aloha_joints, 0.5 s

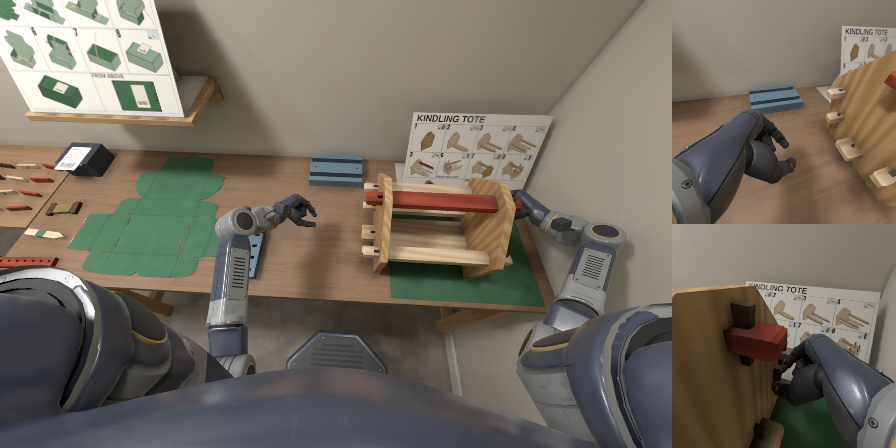R joints 69 36 -37 54 86 -72 -47, 520 -419 1005, 24 61 -76, 95 0 30, 6, tips 15 31 125, 15 62 126, 6 44 74, -10 40 66, -21 39 59. L joints 53 -2 -46 98 40 -62 -1, 466 94 989, 1 -64 -77, -100 -1 -1, 8, tips 15 -30 124, 16 -63 125, 7 -44 74, -10 -41 66, -21 -39 59. Torso joints 760. Base. Head 4 60. Camera 100 2 1604, 50 3 -87, 6 -100 0
[0.929, -0.031, -0.803, 1.717, 0.691, -1.088, -0.022, 0.08, 0.015, -0.030, 0.124, 0.016, -0.063, 0.125, 0.007, -0.044, 0.074, -0.010, -0.041, 0.066, -0.021, -0.039, 0.059, 1.209, 0.635, -0.651, 0.947, 1.505, -1.250, -0.823, 0.07, 0.015, 0.031, 0.125, 0.015, 0.062, 0.126, 0.006, 0.044, 0.074, -0.010, 0.040, 0.066, -0.021, 0.039, 0.059, 0.760, 0.000, 0.000, 0.000, 0.061, 1.048]

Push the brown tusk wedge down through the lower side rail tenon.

[1.139, 0.130, -0.703, 1.675, 0.883, -1.351, -0.189, 0.08, 0.015, -0.031, 0.124, 0.015, -0.063, 0.125, 0.007, -0.044, 0.074, -0.010, -0.041, 0.066, -0.021, -0.039, 0.059, 1.201, 0.595, -0.643, 0.998, 1.502, -1.206, -0.844, 0.07, 0.015, 0.032, 0.125, 0.015, 0.062, 0.125, 0.006, 0.044, 0.074, -0.010, 0.040, 0.066, -0.021, 0.039, 0.059, 0.760, 0.000, 0.000, 0.000, 0.058, 1.047]
